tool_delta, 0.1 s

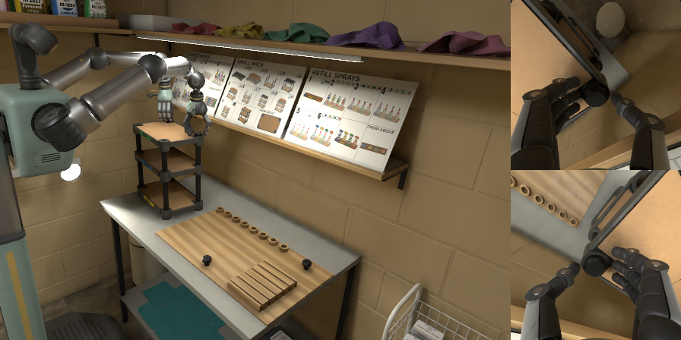R -239 435 1534, 2 100 9, -99 0 12, 49, tips 0 -34 145, 23 32 147, 0 33 147, -23 32 146. L -433 435 1781, 8 100 1, 11 -2 99, 47, tips 0 33 145, 23 -32 147, 0 -32 147, -23 -32 147. Base. Camera 1619, 2 37 93, 100 -6 0

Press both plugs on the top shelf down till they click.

R499499502500500500499t500500500i500500500m500500500r500500500 L500502503500500500501t500500500i500500500m500499500r500500500
